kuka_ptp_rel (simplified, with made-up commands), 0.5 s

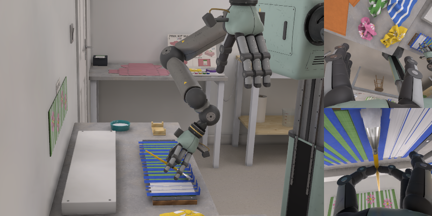R joints 55 31 -104 111 -58 -77 82, 451 -121 76, 61 -11 -78, 25 97 7, 2, tips 0 -12 129, 23 78 145, 0 7 130, -23 77 145. L joints -31 144 27 82 -78 46 -156, 547 424 528, 0 0 -100, 0 -100 0, 126, tips 0 76 145, 23 -74 147, 0 -74 147, -23 -74 147. Torso joints 866. Base. Camera 1093 1246 720, -39 -88 -27, -92 40 3

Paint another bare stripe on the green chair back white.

R: PTP_REL {A1 10.09, A2 -0.18, A3 -9.01, A4 -4.67, A5 11.12, A6 9.76, A7 -5.13}
R: GRIP(0.0)
L: PTP_REL {A1 0.11, A2 -0.12, A3 0.03, A4 0.19, A5 -0.01, A6 -0.10, A7 0.08}
